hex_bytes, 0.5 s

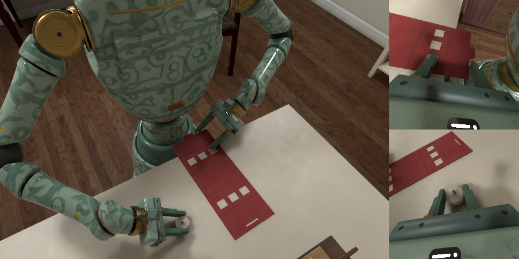R -35 773 268, 81 57 17, 20 0 -98, 38. L 38 780 558, -70 56 -45, -53 2 85, 72. Base. Camera 1594, 0 80 60, 100 0 0

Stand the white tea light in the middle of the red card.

8B57B380680F7F57FDAEB8247E57F47FA7F6805652800800800
